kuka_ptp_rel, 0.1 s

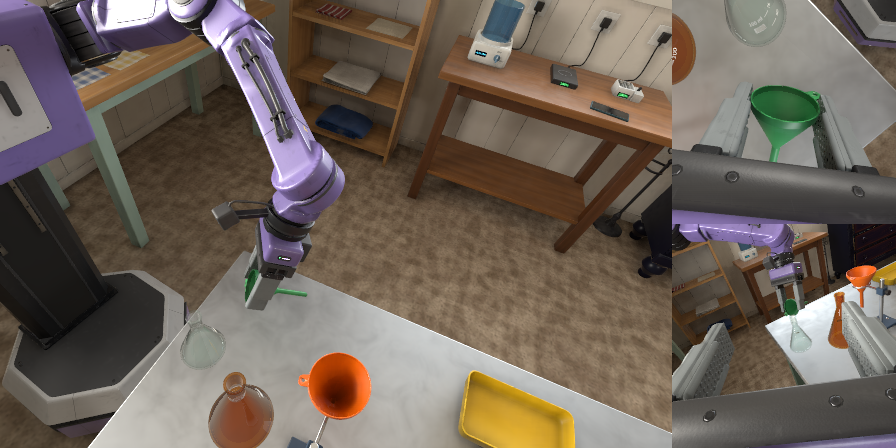R joints 150 87 31 97 20 -77 120, 499 -311 268, 27 96 -7, 96 -28 -10, 94. L joints 116 14 42 64 2 -81 85, 590 81 79, -16 -36 -92, -66 73 -17, 53. Torso joints 669. Camera 805 -163 579, -26 64 -73, 86 50 13

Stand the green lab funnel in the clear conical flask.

L: PTP_REL {A1 0.71, A2 1.08, A3 0.32, A4 0.93, A5 1.03, A6 0.62, A7 0.48}
L: GRIP(49.0)
